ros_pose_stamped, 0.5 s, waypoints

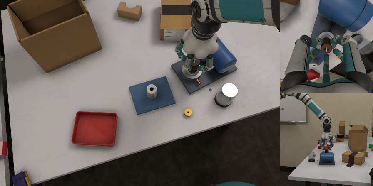R 700 0 104, 0 0 -100, -91 41 0, 44, tips 0 -30 146, 30 -9 146, 18 24 147, -18 24 147, -29 -9 146. Camera 386 280 791, 38 -10 -92, -39 -92 -6
pose: {position: {x: 0.7004, y: 0.0001, z: 0.1043}, orientation: {x: 0.544, y: -0.839, z: -0.001, w: 0.002}}
gripper: {position: 0.0438}
thumb: {thumb_x: 0.0000, thumb_y: -0.0299, thumb_z: 0.1464}
index: {index_x: 0.0297, index_y: -0.0094, index_z: 0.1462}
middle: {middle_x: 0.0178, middle_y: 0.0241, middle_z: 0.1468}
ring: {ring_x: -0.0176, ring_y: 0.0240, ring_z: 0.1467}
little: {little_x: -0.0294, little_y: -0.0093, little_z: 0.1463}

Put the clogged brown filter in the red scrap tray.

pose: {position: {x: 0.7003, y: 0.0002, z: 0.0877}, orientation: {x: 0.544, y: -0.839, z: 0.000, w: 0.001}}
gripper: {position: 0.0257}
thumb: {thumb_x: 0.0000, thumb_y: -0.0200, thumb_z: 0.1465}
index: {index_x: 0.0223, index_y: -0.0076, index_z: 0.1463}
middle: {middle_x: 0.0118, middle_y: 0.0167, middle_z: 0.1469}
ring: {ring_x: -0.0121, ring_y: 0.0166, ring_z: 0.1468}
little: {little_x: -0.0219, little_y: -0.0074, little_z: 0.1464}
